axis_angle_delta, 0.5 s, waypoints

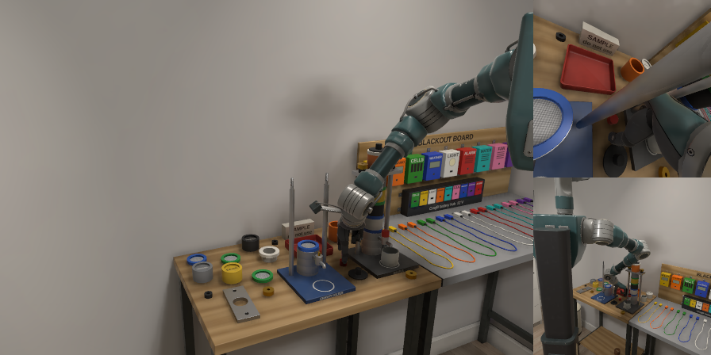R 476 -250 41, -1 1 -100, 42 -91 -1, 61, tips 16 8 125, 24 85 126, 6 85 125, -10 40 66, -21 39 59. Base. Camera 93 777 595, 51 -81 -29, -85 -53 -1

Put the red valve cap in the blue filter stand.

position: 0.0 0.0 -2.4; rotation: -0.39 -0.92 0.02 0.3; gripper: 3.9; thumb: -0.1 1.1 0.0; index: 0.0 -1.2 0.0; middle: 0.0 -1.1 0.0; ring: 0.0 0.0 0.0; little: 0.0 0.0 0.0
base: 0.0 0.0 0.0
